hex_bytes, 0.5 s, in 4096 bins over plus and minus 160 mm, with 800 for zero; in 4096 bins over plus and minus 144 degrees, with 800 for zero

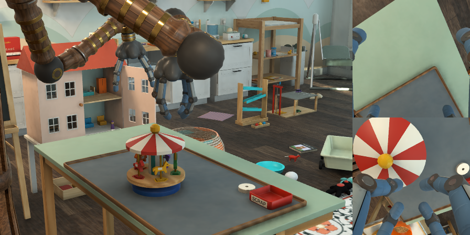R -8 397 1543, 0 100 0, 81 0 -58, 47, tips 0 -34 179, 33 0 179, 0 33 179, -33 0 179. L -185 414 2154, 9 99 8, 65 -12 75, 195, tips 0 110 179, 110 0 179, 0 -110 179, -110 0 179. Camera 679, 0 26 97, 100 1 0

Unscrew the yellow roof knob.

7F366D85C7FC7FF8C2C198008008008008008008008008008008008005B956377782C7EB851000800800800800800800800800800800800800
